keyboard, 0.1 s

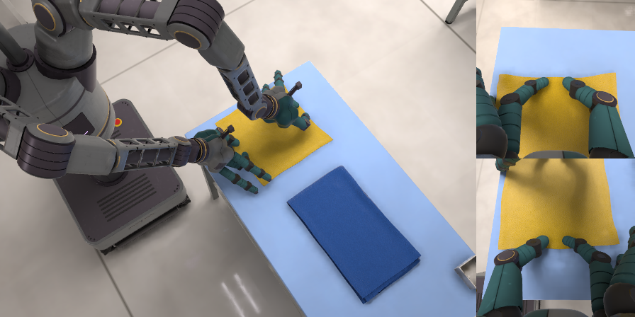R -71 1589 680, 52 78 34, 55 1 -84, 32, tips 0 -31 231, 37 164 207, 0 29 234, -37 164 207. L 162 1588 837, 51 79 35, 57 0 -82, 32, tips 0 32 232, 37 -165 206, 0 -29 234, -37 -164 207. Camera 2396, -4 93 37, 100 5 0

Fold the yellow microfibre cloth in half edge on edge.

R> f2 z2 L> f2
